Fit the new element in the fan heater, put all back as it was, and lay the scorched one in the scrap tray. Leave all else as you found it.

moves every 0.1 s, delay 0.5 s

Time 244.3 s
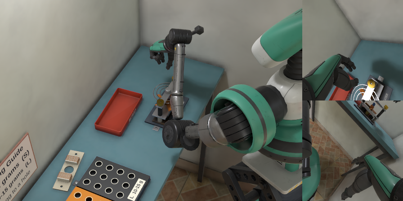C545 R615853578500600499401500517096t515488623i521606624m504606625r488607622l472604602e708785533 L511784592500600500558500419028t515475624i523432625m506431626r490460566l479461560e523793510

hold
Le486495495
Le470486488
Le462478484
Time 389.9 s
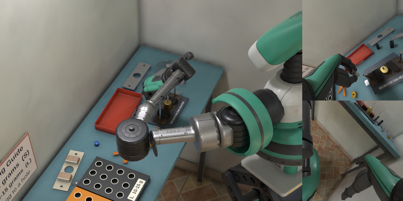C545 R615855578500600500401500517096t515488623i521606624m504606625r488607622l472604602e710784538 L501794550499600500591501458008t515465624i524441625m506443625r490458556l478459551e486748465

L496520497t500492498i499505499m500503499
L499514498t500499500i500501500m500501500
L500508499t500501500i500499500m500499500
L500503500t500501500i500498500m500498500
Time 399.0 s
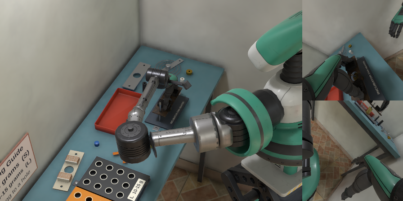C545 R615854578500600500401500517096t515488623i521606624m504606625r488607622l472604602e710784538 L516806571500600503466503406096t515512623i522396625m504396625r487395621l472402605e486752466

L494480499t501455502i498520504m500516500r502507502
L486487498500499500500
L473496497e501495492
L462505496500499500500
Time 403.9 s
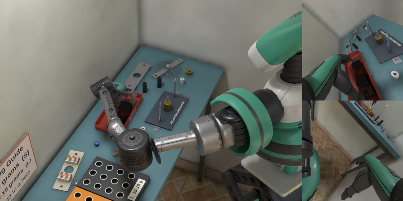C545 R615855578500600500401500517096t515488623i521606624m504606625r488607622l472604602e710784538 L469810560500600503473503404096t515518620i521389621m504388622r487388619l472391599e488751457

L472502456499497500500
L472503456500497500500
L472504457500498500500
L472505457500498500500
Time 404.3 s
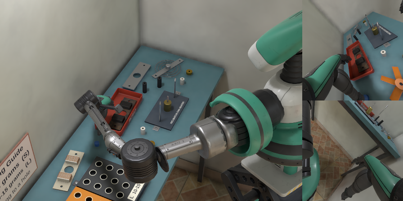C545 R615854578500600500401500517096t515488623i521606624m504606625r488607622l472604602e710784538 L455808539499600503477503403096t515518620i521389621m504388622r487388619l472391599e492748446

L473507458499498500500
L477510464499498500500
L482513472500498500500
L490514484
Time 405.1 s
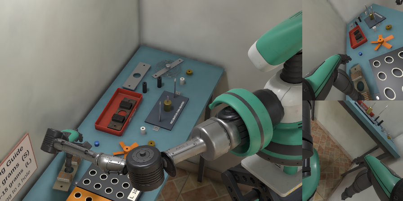C545 R615854578500600500401500517096t515488623i521606624m504606625r488607622l472604602e710784538 L432812502500600503483503401096t515518620i521389621m504388622r487388619l472391599e495746439

hold
hold
L500503500
L500506499499499500500
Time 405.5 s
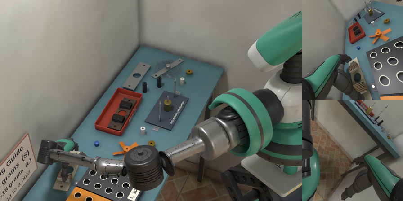C545 R615855578500600500401500517096t515488623i521606624m504606625r488607622l472604602e710784538 L429817498500600503484503401096t515518620i521389621m504388622r487388619l472391599e494747440

L500509499
L501510500
L501509500
L500507500
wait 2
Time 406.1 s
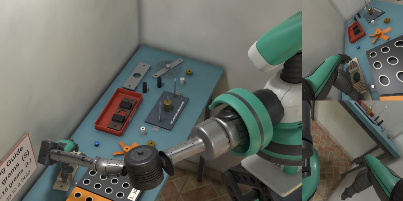C545 R615855578500600500401500517096t515488623i521606624m504606625r488607622l472604602e710784538 L429818498499600502485502401096t515518620i521389621m504388622r487388619l472391599e494747440

hold
Lt500494503i500505503m500505503r500506503l500508505
Lt500489504i500510504m500511503r500512503
Lt500488504i500512504m500512503r500512502
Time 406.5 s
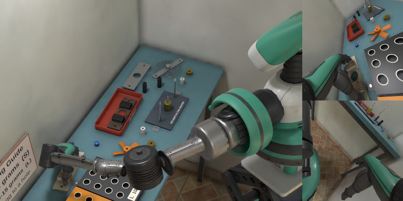C545 R615854578500600500401500517096t515488623i521606624m504606625r488607622l472604602e710784538 L429822497500600502485502401096t515518620i521389621m504388622r487388619l472391599e494748441

Lt500494502i500510502m500510501r500507501l501505503
Lt500487503i500503501m501500500r501503501l501500500
Lt500469504i500508503m500503501r501500501
Lt500454502i499515503m500506501r501502501l500498499
Lt500458501i499520504m500510501r501507502
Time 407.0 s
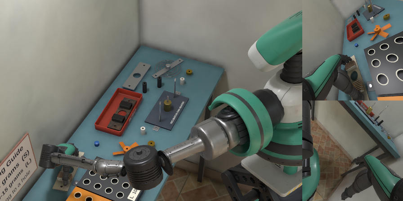C545 R615854578500600500401500517096t515488623i521606624m504606625r488607622l472604602e710784538 L429822497500600502485502401096t515514622i521392623m504393624r487393621l472396603e494749441

Lt500455502i499530505m500520501r501509502l500503501
Lr501510502l500505503
Li499529505
Li499527504m500517500r501507502
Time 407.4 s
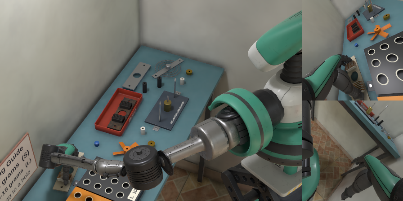C545 R615854578500600500401500517096t515488623i521606624m504606625r488607622l472604602e710784538 L429822497500600502485502401096t516512623i521395624m504395625r487395621l472399604e494749441

hold
hold
L500499499
L500496499t499452502i499525504m501516500r502505501
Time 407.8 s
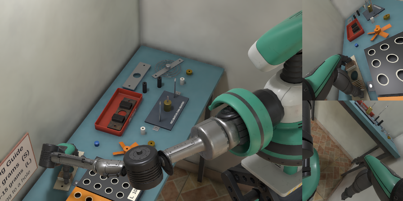C545 R615855578500600500401500517096t515488623i521606624m504606625r488607622l472604602e710784538 L429822498500600502485502401096t516511623i521395624m504395625r487395621l472401605e494748441

L500491499
L502485501
L508477507501501500500
L516471513500502500500
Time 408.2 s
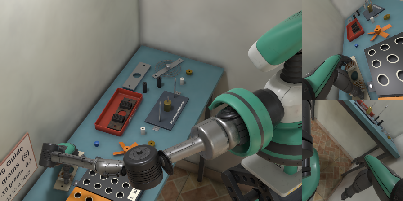C545 R615855578500600500401500517096t515488623i521606624m504606625r488607622l472604602e710784538 L429822498500600501485501401096t516512623i521396625m503396625r487395622l472403606e494749441

L526472522500502499500
L534475529500502499500
L538480531500502500500
L538482532500503500500
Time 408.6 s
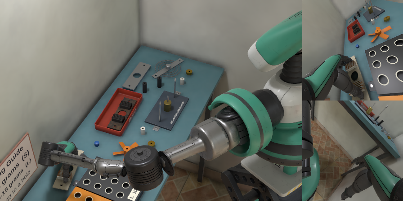C545 R615854578500600500401500517096t515488623i521606624m504606625r488607622l472604602e710784538 L429819498500600502485502401096t515512623i521396625m504396625r487395622l472403606e494747440

L539484533
L539485533501502500500
L539486533501503500500
L540487533
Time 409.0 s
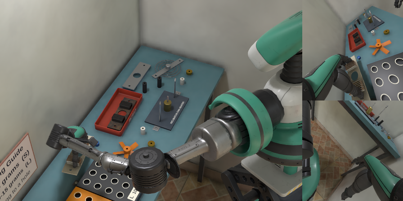C545 R615854578500600500401500517096t515488623i521606624m504606625r488607622l472604602e710784538 L440807506500600502482502402096t515512623i521396625m504396625r487395622l472403606e498743435

L540488533500502499500
L539488534500503499500
L539488534500503500500
L540489533501502500500
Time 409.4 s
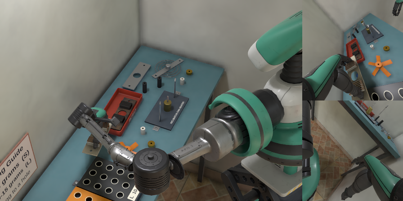C545 R615855578500600500401500517096t515488623i521606624m504606625r488607622l472604602e710784538 L457800521499600502479502402096t515512623i521396625m504396625r487395622l472403606e500741432

L540489533501502500500
L540489534501503500500
L540490534500503500500e486510530
L540491534500502500500
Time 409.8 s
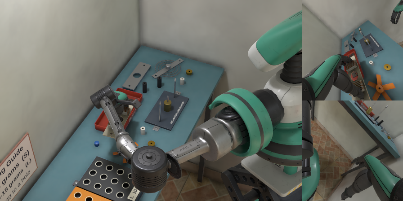C545 R615854578500600500401500517096t515488623i521606624m504606625r488607622l472604602e710784538 L474795535500600502475501403096t515512623i521396625m504396625r487395622l472403606e497742435

L540492534501502500500
L539495532501502499500
L534499528500502499500
L527504522500502500500
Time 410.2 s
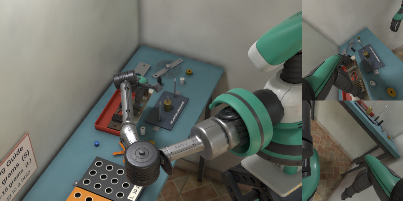C545 R615854578500600500401500517096t515488623i521606624m504606625r488607622l472604602e710784538 L491791550499600502472502404096t515512623i521396625m504396625r487395622l472403606e492747444

L515508512
L506509504
L501506500
hold
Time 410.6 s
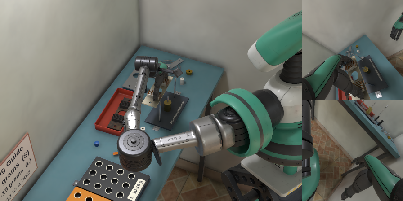C545 R615854578500600500401500517096t515488623i521606624m504606625r488607622l472604602e710785538 L509788565500600503469502405096t515512623i521396625m504396625r487395622l472403606e487751459

hold
hold
hold
hold
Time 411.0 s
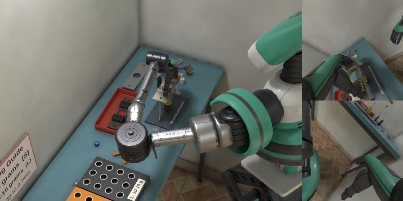C545 R615855578500600500401500517096t515488623i521606624m504606625r488607622l472604602e710785539 L516791571500600502467502406096t515512623i521396625m504396625r487395622l472403606e486754467

hold
L500502500499501500500
L500505499
L500507499499501500500
L500507500
L500506500
L500505500
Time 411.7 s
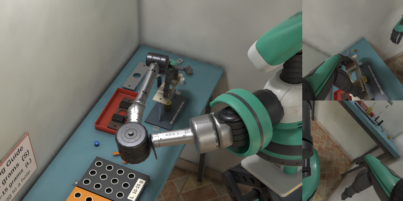C545 R615854578500600500401500517096t515488623i521606624m504606625r488607622l472604602e710785539 L516791571500600502467502406096t515512623i521396625m504396625r487395622l472403606e486754467

hold
hold
hold
hold
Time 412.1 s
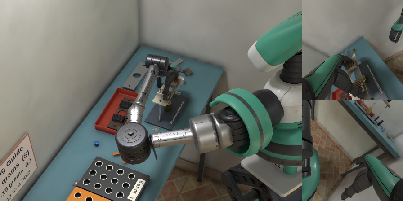C545 R615855578500600500401500517096t515488623i521606624m504606625r488607622l472604602e710785539 L516794571500600501466501406096t515512623i521396625m504396625r487395622l472403606e486755467

hold
L500503499
L500506500
L500506501t500452502i499524504m499516501r502506501
L501503501
L500501500
L499500499
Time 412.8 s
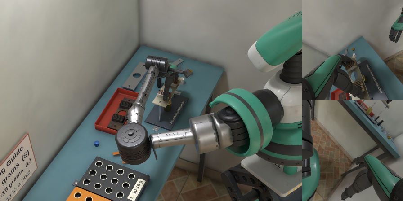C545 R615855578500600500401500517096t515488623i521606624m504606625r488607622l472604602e710785539 L516795571500600501466501406096t515512623i521396625m504396625r487395622l472403606e486755467

hold
L500499498
L501499498
L502500500
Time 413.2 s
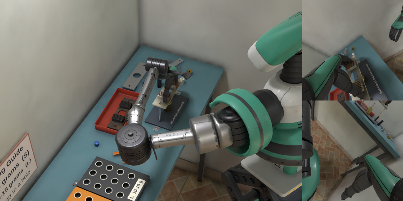C545 R615855578500600500401500517096t515488623i521606624m504606625r488607622l472604602e710785539 L516798571500600501466501406096t515511623i521396625m503396625r487395622l472403606e486756467

L501501501
L500503501
L499506500
L500510500
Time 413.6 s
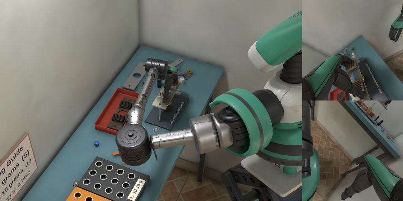C545 R615855578500600500401500517096t515488623i521606624m504606625r488607622l472604602e710785538 L516798571500600501466501406096t515511623i521396625m503395625r487395622l472403606e486756467

L500518500
L500525500
L500528500
L500528500
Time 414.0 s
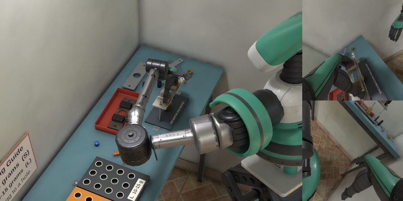C545 R615855578500600500401500517096t515488623i521606624m504606625r488607622l472604602e710785539 L516799571500600501466501406096t515511623i521396625m503395625r487395622l472403606e486756467

L500525499
L500521499t500464504i499518504m500513501r502506501
L501515500t500488503i500506502m500504501r501502500
L501509500t500501500i500499500m500499500r500499500
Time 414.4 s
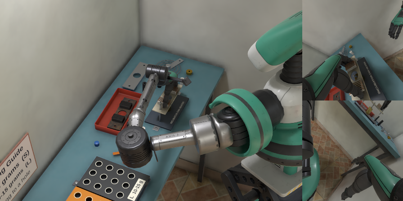C545 R615855578500600500401500517096t515488623i521606624m504606625r488607622l472604602e710785539 L516806571500600501466501406096t515511623i521396625m503395625r487395622l472403606e487758467

L500504500t500501500m500499500r500498500l500499499
Lt500501499i500499499m500498499r500498500l500498499
Lt500501499i500498499m500497499r500497499l500497499
Lt500504497i500494497m500494497r500495497l500494497
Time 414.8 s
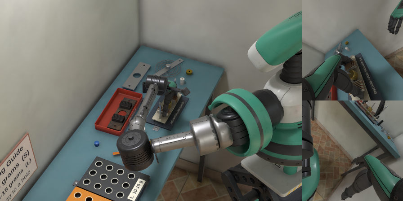C545 R615854578500600500401500517096t515488623i521606624m504606625r488607622l472604602e710785539 L516818571500600501466501406096t515511623i521396625m503395625r487395622l472403606e488762467

Lt500505497i500491495l500490494
Lt500504498i500490494l500491494
Lt500501500i500494496m501497499l499492495
Lt500499501i500498498m501498499
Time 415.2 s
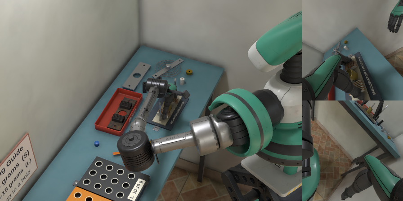C545 R615854578500600500401500517096t515488623i521606624m504606625r488607622l472604602e710785538 L516820571500600501466501406096t515515622i521394624m503394625r487393621l472403606e488763467

Li500500499m502498499
Ll500499499
L501498500
L501494500i500497498
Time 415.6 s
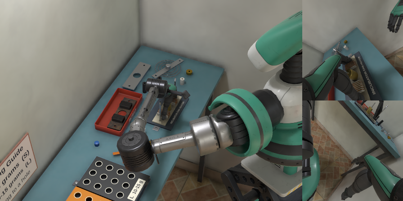C545 R615855578500600500401500517096t515488623i521606624m504606625r488607622l472604602e710785539 L516820571500600501466501406096t515519619i521390622m503389623r487388619l472394601e488763467

L501488500i500496498
L501478500i500496498e498490499
L501469500
L501463500m502500500
